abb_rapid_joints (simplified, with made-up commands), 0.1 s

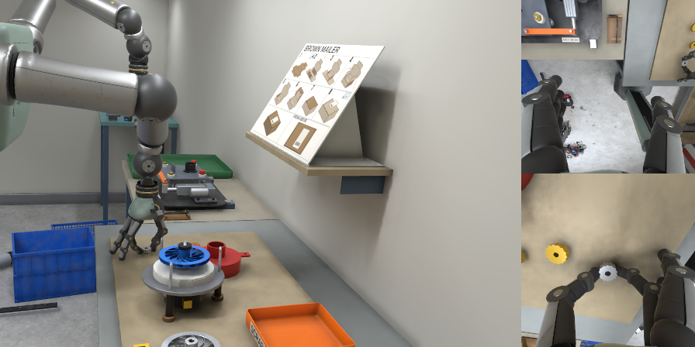R joints 86 1 -114 93 -66 -6 -22, 423 45 30, 1 -1 -100, -91 -40 0, 20, tips 0 -20 144, 23 78 145, 0 18 146, -23 84 143. L joints -8 132 7 126 -60 31 -129, 398 392 322, 0 0 -100, 0 -100 0, 126, tips 0 76 145, 23 -74 147, 0 -74 147, -23 -74 147. Torso joints 832. Base. Camera 372 -1280 572, 25 94 -23, 97 -24 8
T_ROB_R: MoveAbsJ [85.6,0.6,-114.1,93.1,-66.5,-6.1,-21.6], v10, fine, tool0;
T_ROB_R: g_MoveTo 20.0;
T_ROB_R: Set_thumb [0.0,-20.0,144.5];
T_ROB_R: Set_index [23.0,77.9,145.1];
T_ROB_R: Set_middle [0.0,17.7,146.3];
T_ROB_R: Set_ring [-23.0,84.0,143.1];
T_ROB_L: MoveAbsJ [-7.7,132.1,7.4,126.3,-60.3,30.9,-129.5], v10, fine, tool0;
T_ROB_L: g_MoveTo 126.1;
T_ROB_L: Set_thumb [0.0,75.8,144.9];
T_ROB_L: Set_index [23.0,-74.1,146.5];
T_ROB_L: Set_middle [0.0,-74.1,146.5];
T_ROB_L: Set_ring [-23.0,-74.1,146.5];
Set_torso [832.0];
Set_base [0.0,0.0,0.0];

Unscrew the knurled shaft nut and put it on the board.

T_ROB_R: MoveAbsJ [85.6,0.6,-114.1,93.1,-66.4,-6.1,-21.7], v10, fine, tool0;
T_ROB_R: g_MoveTo 19.2;
T_ROB_R: Set_thumb [0.0,-21.0,144.5];
T_ROB_R: Set_index [23.0,77.9,145.2];
T_ROB_R: Set_middle [0.0,17.8,146.3];
T_ROB_R: Set_ring [-23.0,85.5,142.6];
T_ROB_L: MoveAbsJ [-7.7,132.1,7.4,126.2,-60.3,30.9,-129.5], v10, fine, tool0;
Set_base [0.0,0.1,0.0];
